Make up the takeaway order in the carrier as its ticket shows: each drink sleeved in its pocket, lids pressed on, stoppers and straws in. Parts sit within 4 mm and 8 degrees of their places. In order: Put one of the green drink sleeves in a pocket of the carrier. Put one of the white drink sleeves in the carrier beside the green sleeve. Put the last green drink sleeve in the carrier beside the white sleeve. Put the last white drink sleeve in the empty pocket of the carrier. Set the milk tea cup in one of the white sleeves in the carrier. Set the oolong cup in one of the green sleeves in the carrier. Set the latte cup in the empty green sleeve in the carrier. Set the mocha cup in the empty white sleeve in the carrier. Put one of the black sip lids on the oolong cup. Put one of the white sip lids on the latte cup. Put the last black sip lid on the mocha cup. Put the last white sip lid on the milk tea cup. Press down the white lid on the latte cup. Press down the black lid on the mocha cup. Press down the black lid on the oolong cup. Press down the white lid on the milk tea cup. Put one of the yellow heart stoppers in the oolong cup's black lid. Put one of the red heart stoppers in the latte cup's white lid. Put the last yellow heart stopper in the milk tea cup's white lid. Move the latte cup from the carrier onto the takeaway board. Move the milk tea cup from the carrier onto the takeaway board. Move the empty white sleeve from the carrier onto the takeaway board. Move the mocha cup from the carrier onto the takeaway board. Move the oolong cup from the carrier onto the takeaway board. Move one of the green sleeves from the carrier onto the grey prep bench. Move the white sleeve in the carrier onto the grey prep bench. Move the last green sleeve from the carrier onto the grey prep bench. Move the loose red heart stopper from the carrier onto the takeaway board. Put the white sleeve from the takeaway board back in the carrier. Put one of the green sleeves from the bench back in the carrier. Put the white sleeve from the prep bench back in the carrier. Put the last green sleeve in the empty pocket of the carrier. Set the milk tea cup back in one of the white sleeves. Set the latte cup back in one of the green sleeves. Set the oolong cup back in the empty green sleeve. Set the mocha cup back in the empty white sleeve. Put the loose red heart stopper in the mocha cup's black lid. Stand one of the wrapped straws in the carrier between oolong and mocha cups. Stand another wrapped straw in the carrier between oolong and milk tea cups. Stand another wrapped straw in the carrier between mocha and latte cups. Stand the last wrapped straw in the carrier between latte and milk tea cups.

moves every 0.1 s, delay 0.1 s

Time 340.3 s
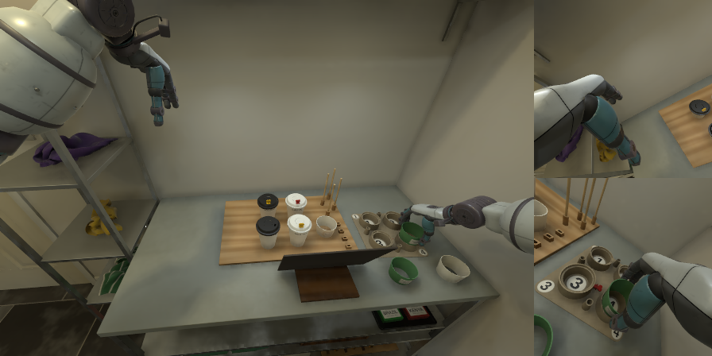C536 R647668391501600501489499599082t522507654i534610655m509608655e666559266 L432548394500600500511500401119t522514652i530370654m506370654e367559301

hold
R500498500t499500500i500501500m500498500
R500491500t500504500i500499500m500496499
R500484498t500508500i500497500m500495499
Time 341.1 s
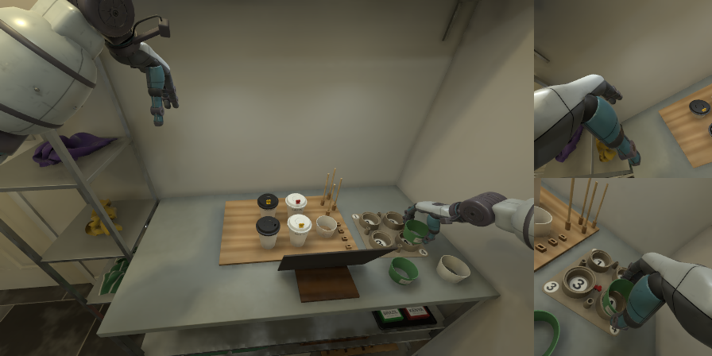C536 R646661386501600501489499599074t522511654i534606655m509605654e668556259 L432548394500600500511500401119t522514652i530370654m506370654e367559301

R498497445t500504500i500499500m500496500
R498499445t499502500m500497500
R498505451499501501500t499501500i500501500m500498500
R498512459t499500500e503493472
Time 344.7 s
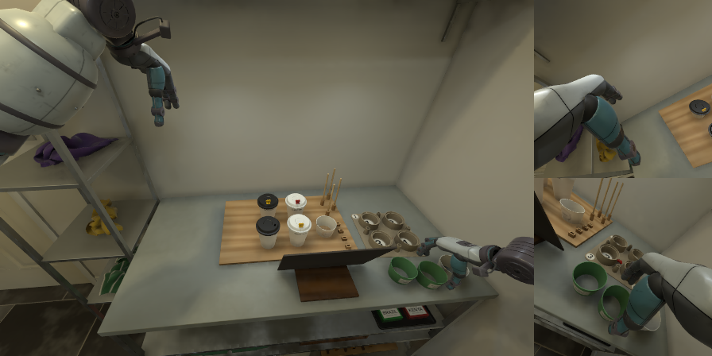C536 R645667353499600501489499599100t521498653i534619654m509618654e673548236 L432549394500600500511500401119t522514652i530370654m506370654e367559301

hold
hold
hold
hold
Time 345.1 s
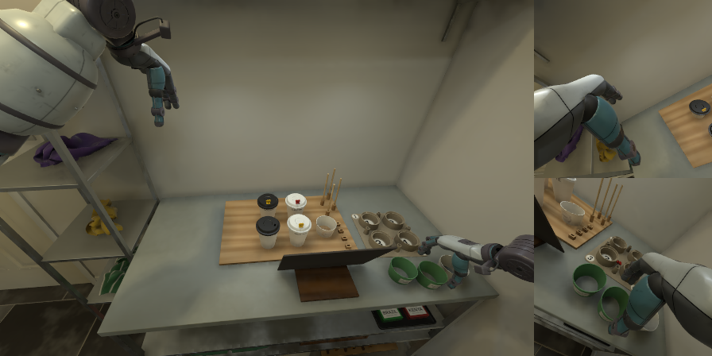C536 R645666352499600501489499599100t521498653i534618654m509618654e673547235 L431549394500600500511500401119t522514652i530370654m506370654e367559301

R499497502t501506500i500496500m500496500
R499494505t501510500i500492500m500493500
R497494510t500512500i500489500m500490500
R496495514t500511500i500489500m500489500
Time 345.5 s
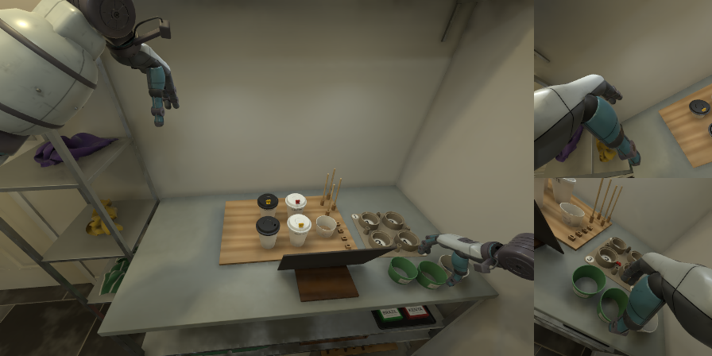C536 R645665354499600501489499599091t521503653i534614654m509614654e673547235 L432549394500600500511500401119t522514652i530370654m506370654e367559301

R495496520t500511500i500489500m500489500
R494498523500501499500t500511500i500490500m500489500
R492501526t500510500i500489500m500489500
R493502528500501499500t500509500i500489500m500489500
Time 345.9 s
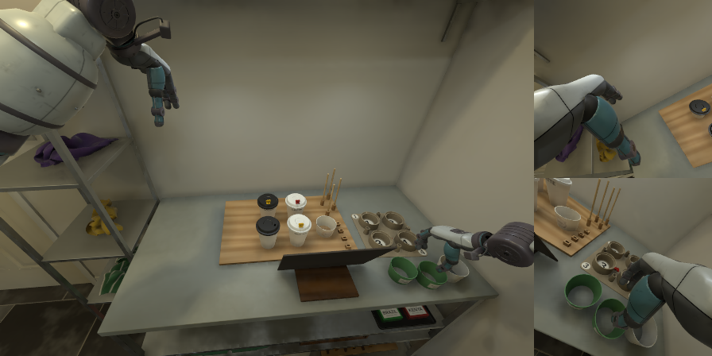C536 R642664361499600501490499599063t521517653i534600654m509600654e672549241 L431549394500600500511500401119t522514652i530370654m506370654e367559301

R492502528500501499500t500509500i500489500m500489500
R492502528t500508500i500490500m500490500
R492502528501502500500t500508500i500495500m500495500
R493502528501502499500t500501500i500496500m500497500
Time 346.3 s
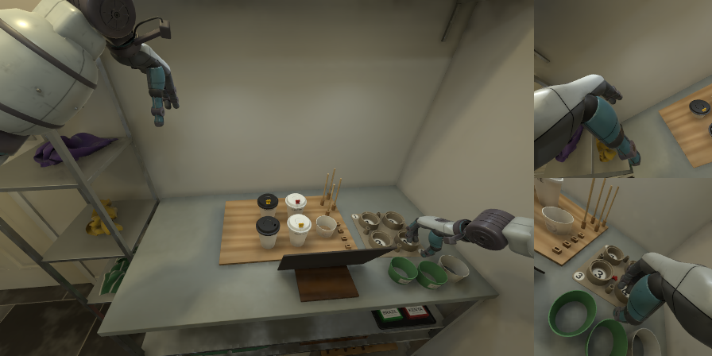C536 R639664373500600501491499600038t521528653i534587655m509587654e670553252 L432549394500600500511500401119t522514652i530370654m506370654e367559301

R492502528500501499500t500502500
R492502528500501499500
R493503527t501510498i499495499m500495498
R493504525t500501500i499500500m500499500e492505524
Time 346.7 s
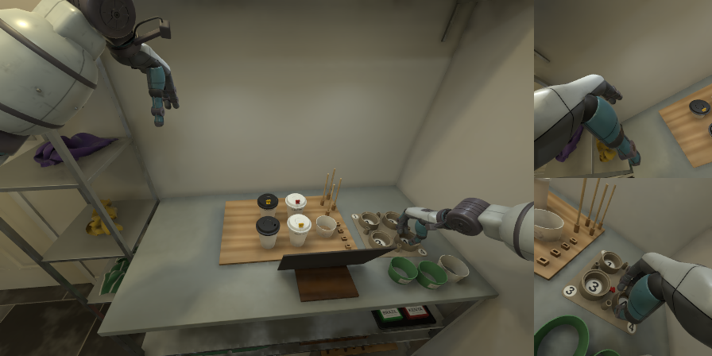C536 R636665386500600500494500600032t521531653i534583654m509584654e667557262 L432549394500600500511500401119t522514652i530370654m506370654e367559301

R494506522500501499500t500502500i500499500m500498500
R495506519t499497501i500503500m500502501
R496506514
R498509507i500501500
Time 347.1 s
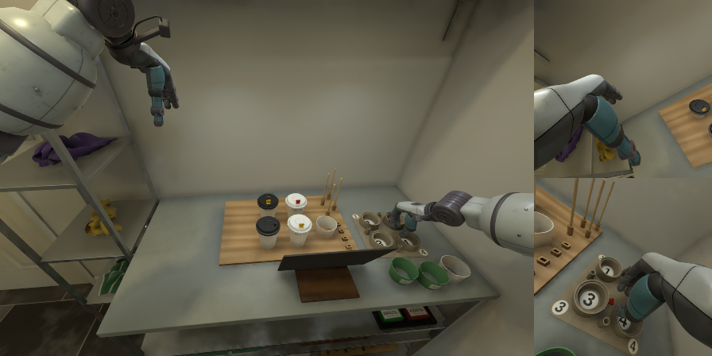C536 R633667395501600500495500600027t522534653i533582654m509582654e664559271 L432548394500600500511500401119t522514652i530370654m506370654e367559301

R499509503
R500505502
R500502501
hold
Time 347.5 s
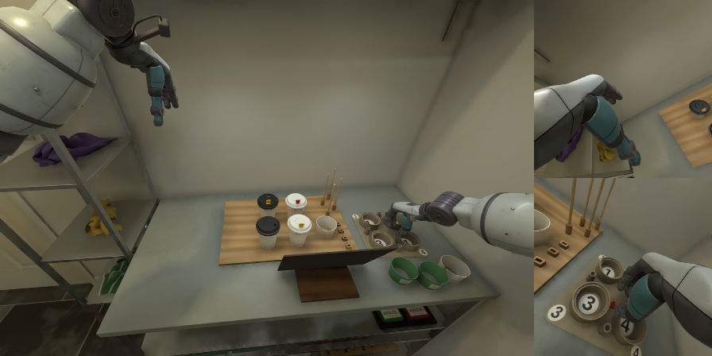C536 R632670397501600500495500600029t521533653i533583654m509583654e662561274 L432548394500600500511500401119t522514652i530370654m506370654e367559301

hold
hold
hold
R501511500500501500500
R501521499
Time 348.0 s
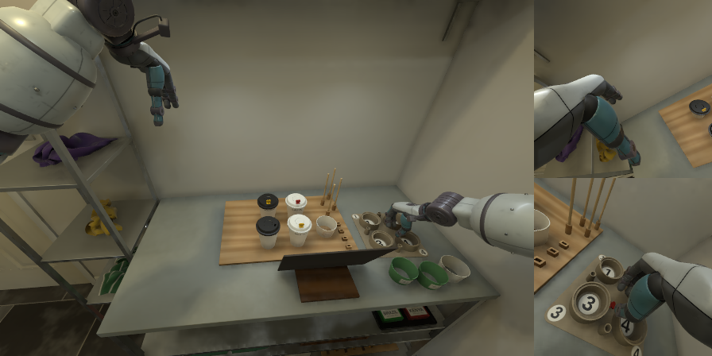C536 R632671397501600501495499600029t521533653i533583654m509583654e662561274 L432548394500600500511500401119t522514652i530370654m506370654e367559301

R500523499
R500516501
R501511501
R500507500
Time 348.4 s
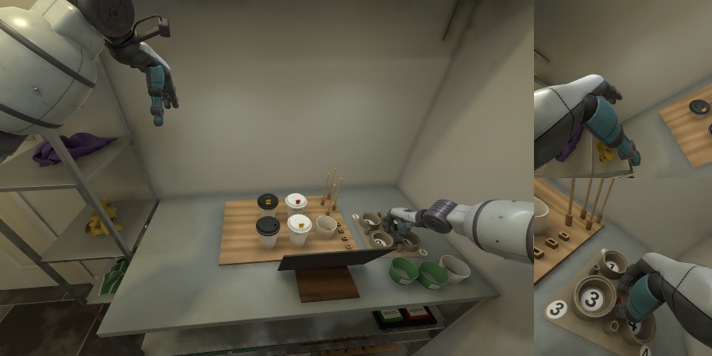C536 R632679397501600500496500600029t521533653i533583654m509583654e661565277 L432548394500600500511500401119t522514652i530370654m506370654e367559301

R499505499
R500504500
hold
R500501500
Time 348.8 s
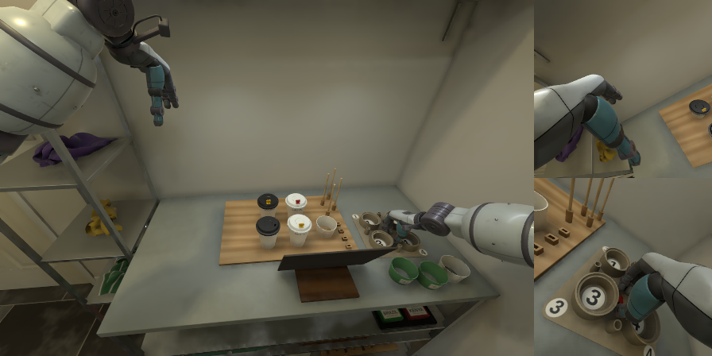C536 R633682397501600501496499600029t521533653i533583654m509583654e660566278 L432548394500600500511500401119t522514652i530370654m506370654e367559301

hold
hold
R500500500502500500500t500501500m500499500
R499500501503500500500t500504500i500496500m500495500
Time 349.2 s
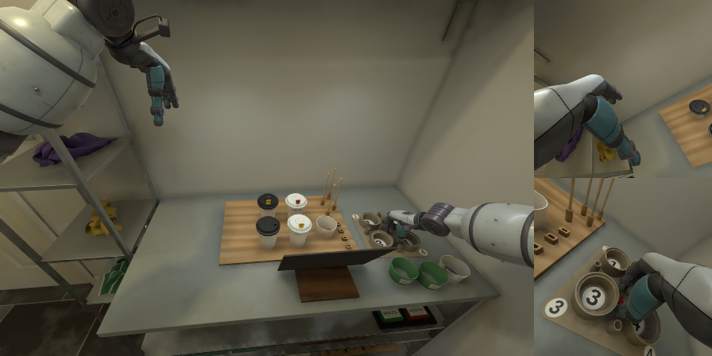C536 R632682397501600501496499600029t521533653i533583654m509583654e660566278 L432548394500600500511500401119t522514652i530370654m506370654e367559301

R500500502
R500501503t500504500i500496500m500496500
R500501503t501500500i500501500m499500500
R499501503t501504499i500499499m500498499
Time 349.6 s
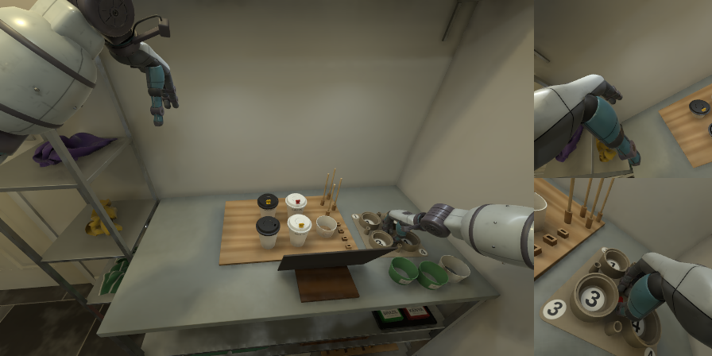C536 R632682398501600503496497600022t521537653i533579654m509578654e660566277 L432548394500600500511500401119t522514652i530370654m506370654e367559301

R500501504t501508498i500497499m500497499
R500501504501500500500t501509498m500496499
R500500503i500497500
R500500502
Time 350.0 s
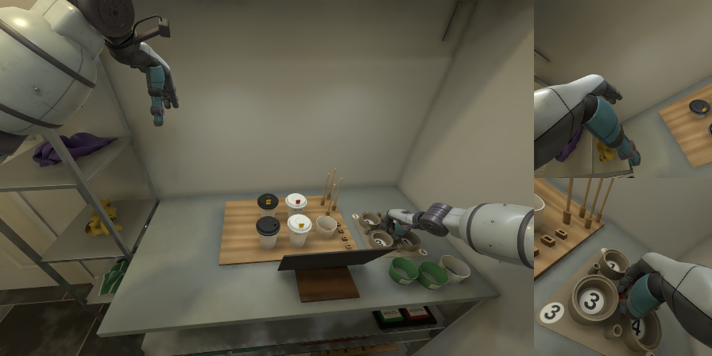C536 R632682400501600504496496600011t522544651i533576653m509575653e660567278 L432548394500600500511500401119t522514652i530370654m506370654e367559301

Rt500502500i500498500m500499500
Rm500498500
Rt500501500m500499500
Rt499497501i500500501m500500501
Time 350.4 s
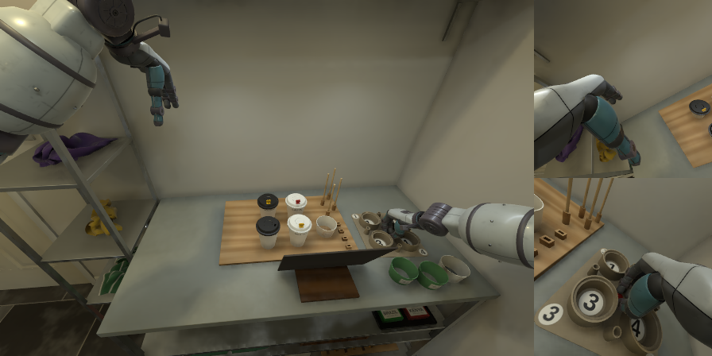C536 R632682400501600504496496600008t522546651i534575654m509573653e659567279 L432548394500600500511500401119t522514652i530370654m506370654e367559301

hold
hold
R500499500m500502500
R500498500t500498501
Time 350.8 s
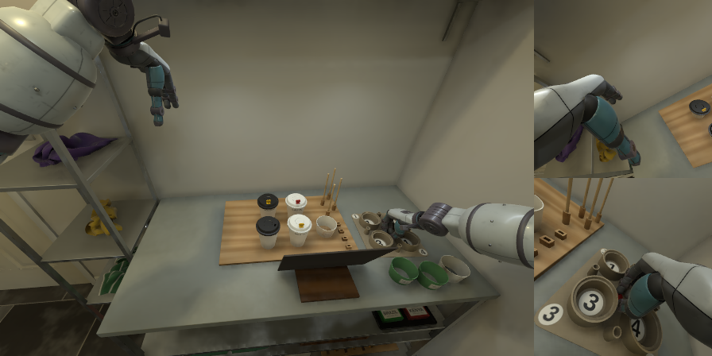C536 R632682400501600504496496600010t522544652i534575655m509574654e659567279 L432548394500600500511500401119t522514652i530370654m506370654e367559301

R500497500t500496501i500502500m500503500
R500496500
R500495500
R500495501
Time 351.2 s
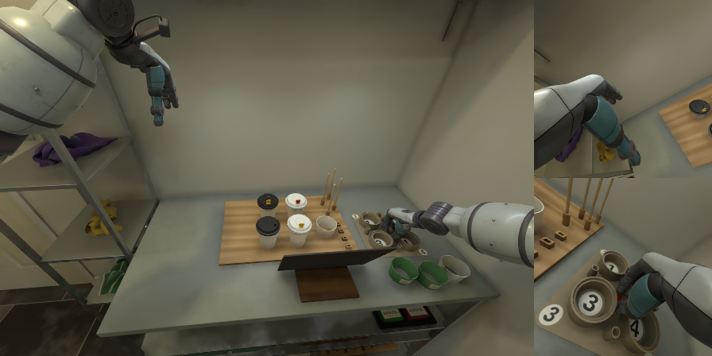C536 R632680400501600504496496600016t521540653i534577655m509576654e660566278 L432548394500600500511500401119t522514652i530370654m506370654e367559301

hold
R500499500
hold
R500500500
R500499500
R500494500
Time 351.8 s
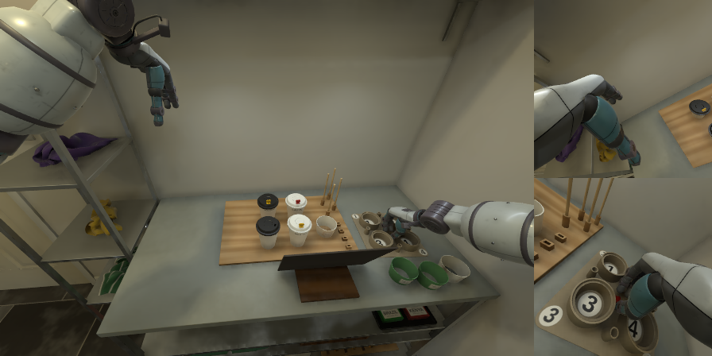C536 R632679400501600504496496600017t521539653i534577655m509577654e660566278 L432548394500600500511500401119t522514652i530370654m506370654e367559301

R500488500
R500484500
R499482500499500501500
R501484499497499503500e502489498
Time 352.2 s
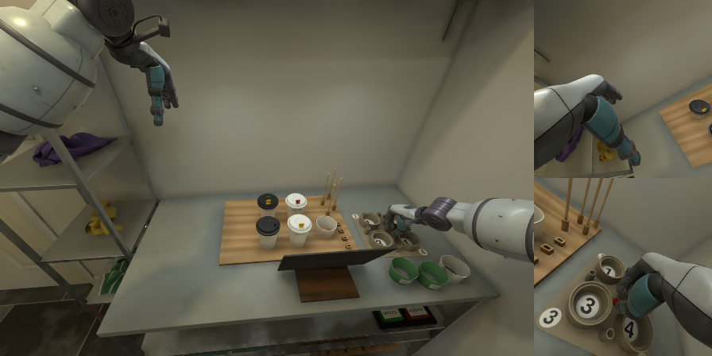C536 R632676400501600504496496600017t521539653i534577655m509577654e661564276 L432548394500600500511500401119t522514652i530370654m506370654e367559301

R503487499497498505500e501490501
R502492501498499504500
hold
hold
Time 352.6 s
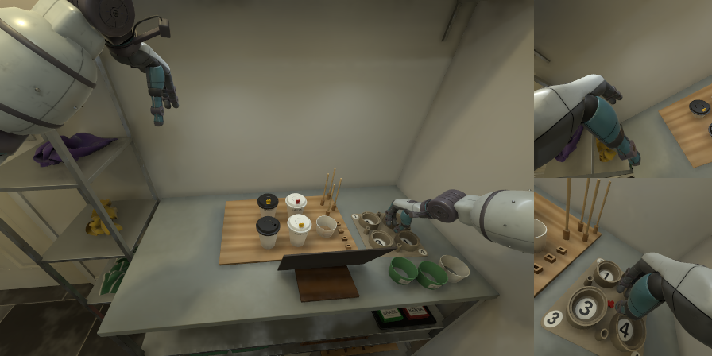C536 R633669400496600501494499600017t521539653i534577655m509577654e662561276 L432549394500600500511500401119t522514652i530370654m506370654e367559301

R500500500
hold
Rt500494501i500508502m500496497
Rt500482503i498525504m498483483
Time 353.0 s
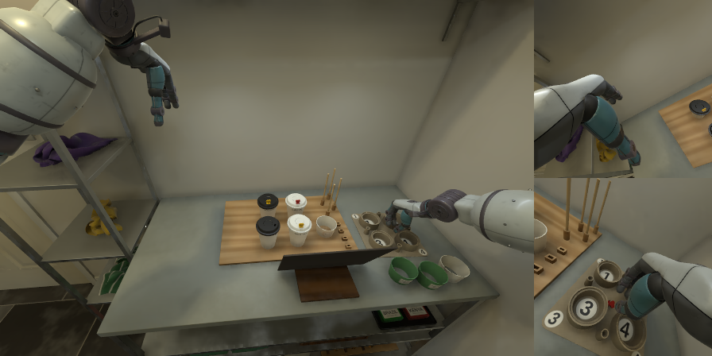C536 R632669400496600500494499600017t521539653i534577655m509577654e662561276 L432548394500600500511500401119t522514652i530370654m506370654e367559301

Rt500464502i493536502m499476460
Rt501459499i493538497m500486452
Rt500465496i494529495m501497462
Ri494516496m501500480
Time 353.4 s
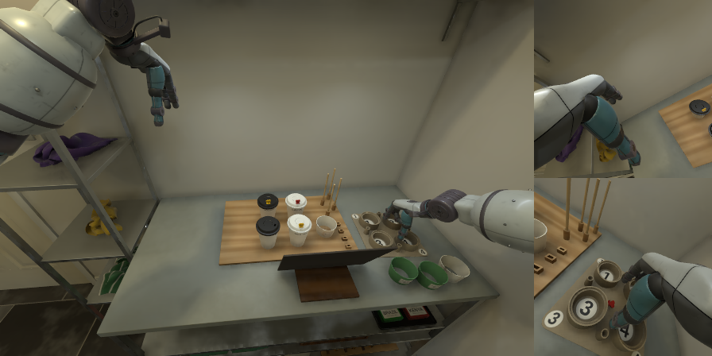C536 R632670400496600500494499600065t522500655i527619656m508554607e662561276 L432548394500600500511500401119t522514652i530370654m506370654e367559301

Ri495506498m501499491
Rt500497499i497501499
Rt500505501i499499500
Rt500509501i499497501
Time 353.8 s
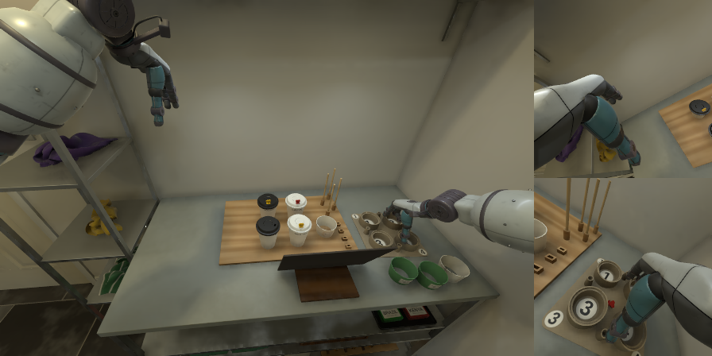C536 R632669400496600500494499600083t521487652i522627654m509554593e662561276 L432548394500600500511500401119t522514652i530370654m506370654e367559301

Rt500511501i499496501
Rt500511500i500493500
Rt500511500i500490500
Rt500511500i500490499
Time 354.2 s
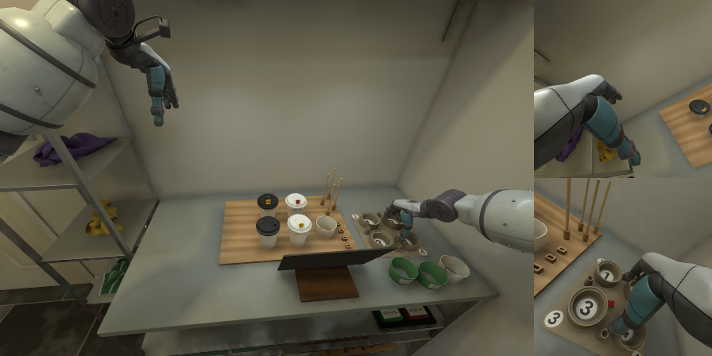C536 R632669400496600500494499600065t522501653i522618655m509554593e662561276 L432548394500600500511500401119t522514652i530370654m506370654e367559301

Rt500510499i500491500
Rt500510494i500490500
Rt501511486i500490494
Rt502510483i501489488
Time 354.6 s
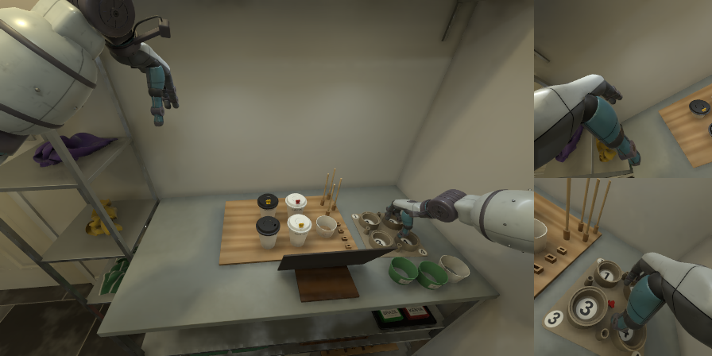C536 R632669400496600500494499600045t522515650i522606655m509554593e662561276 L432548394500600500511500401119t522514652i530370654m506370654e367559301

Ri503491484
Rt501506493i503491487
Rt500508497i502491492
Rt500507498i501490497
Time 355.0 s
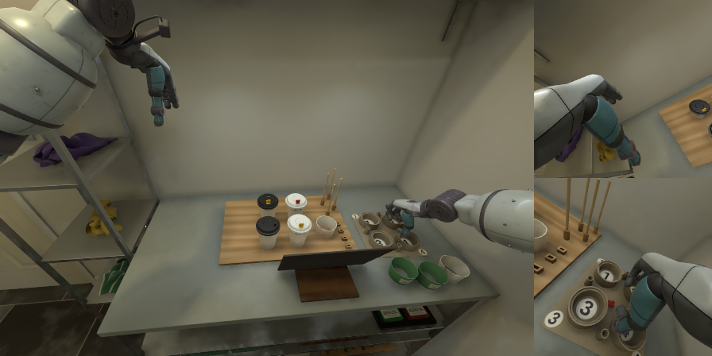C536 R632669400496600500494499600028t524525634i525591637m509554593e662561276 L432548394500600500511500401119t522514652i530370654m506370654e367559301

Rt500505500i500497499
Rt501500500i501496499m500500498
Ri500499500m499500500
Rt500502499i500498500
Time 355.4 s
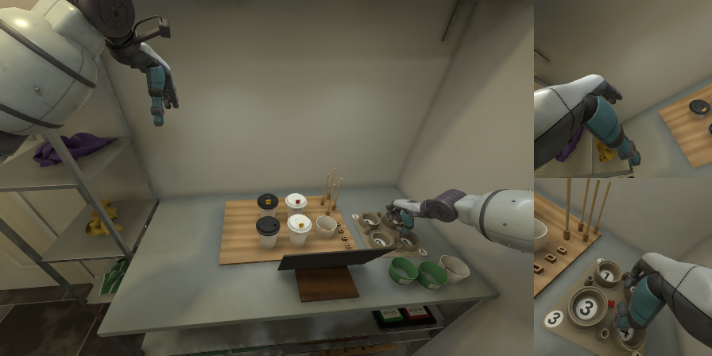C536 R632669400496600500494499600019t524530634i526585635m509554592e662561276 L432548394500600500511500401119t522514652i530370654m506370654e367559301

Ri500498500
Rt501510497i502490497m500500497
Rt500501500i500499500m501500500
Rt500504499i500497499m501500499
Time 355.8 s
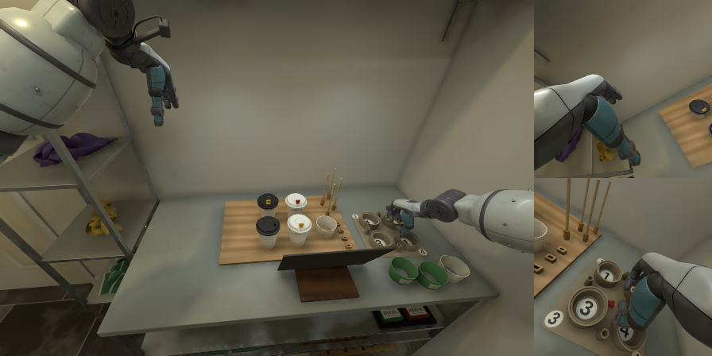C536 R632669400496600500494499600010t525536632i527578634m508554591e662561276 L432548394500600500511500401119t522514652i530370654m506370654e367559301

Rt499497502i499505502m500500502
hold
hold
Rt500499500
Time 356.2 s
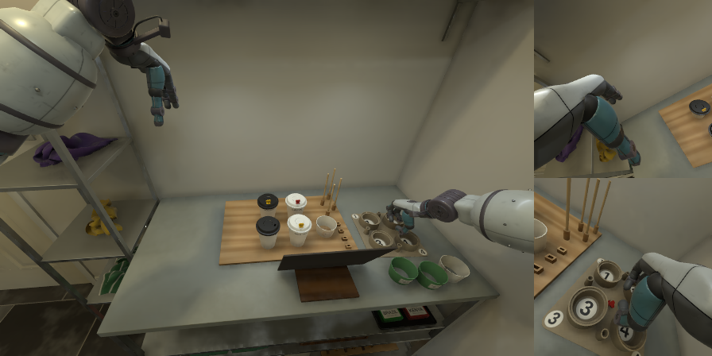C536 R632669400496600500494499600014t524534633i526583635m508554593e662561276 L432548394500600500511500401119t522514652i530370654m506370654e367559301

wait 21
R500501500
R500503500
R500505500
R500506500
R500506500
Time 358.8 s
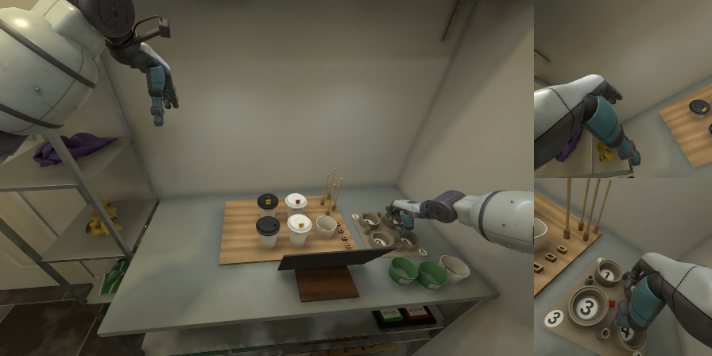C536 R632671400496600500494499600014t524534633i526583635m508554593e661561277 L432548394500600500511500401119t522514652i530370654m506370654e367559301

R501506500
R501506500
R500506500
R500504500
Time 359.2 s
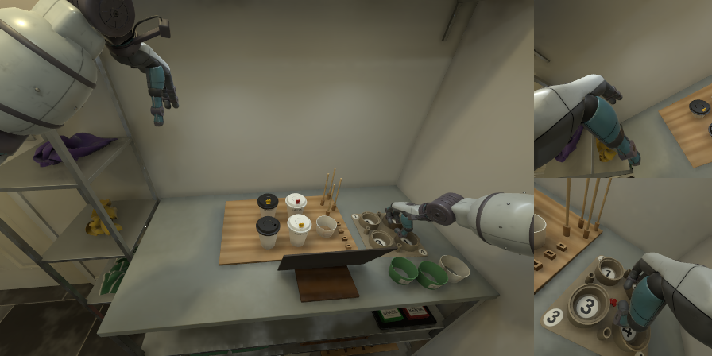C536 R633673400496600500494500600014t524534633i526583635m508554593e661562277 L432548394500600500511500401119t522514652i530370654m506370654e367559301

hold
hold
hold
R499504500501498502500
R499507501503497504500
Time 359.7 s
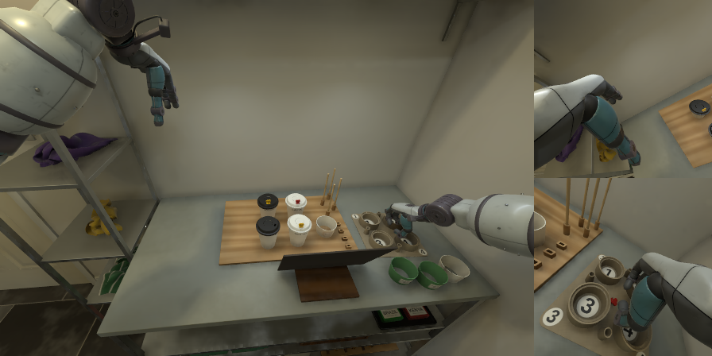C536 R633674400496600500494499600014t524534633i526583635m508554593e661563278 L432548394500600500511500401119t522514652i530370654m506370654e367559301

R500512501
R500514501
R499515500
R500515500
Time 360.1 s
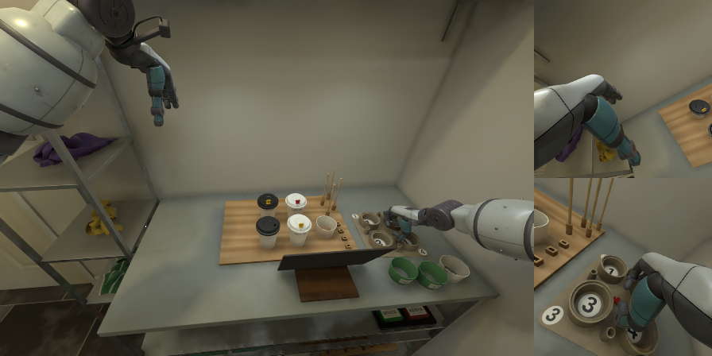C536 R632679400492600503492497600014t524534633i526583635m508554593e660565279 L432548394500600500511500401119t522514652i530370654m506370654e367559301

R501513500
R500512500
R500509500
R500507500
